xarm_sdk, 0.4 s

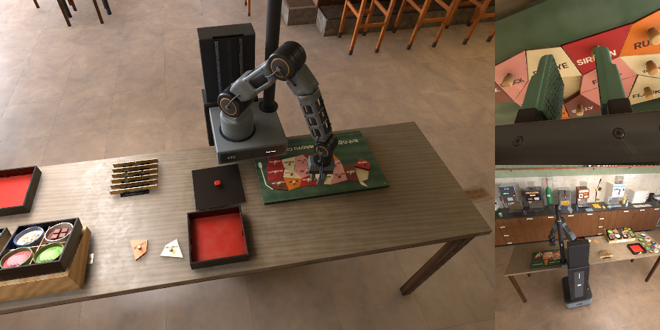R 331 283 91, -1 0 -100, -19 -98 0, 32. Base. Camera 1076 -150 1148, -63 12 -77, 19 98 0
arm.set_servo_cartesian([330.8, 282.6, 90.8, 179.9, 0.4, -10.8])
arm.set_gripper_position(285)
base.move(0.0, 0.0, 0.0)

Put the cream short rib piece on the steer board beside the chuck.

arm.set_servo_cartesian([356.8, 156.6, 90.0, 179.8, 0.6, -9.1])
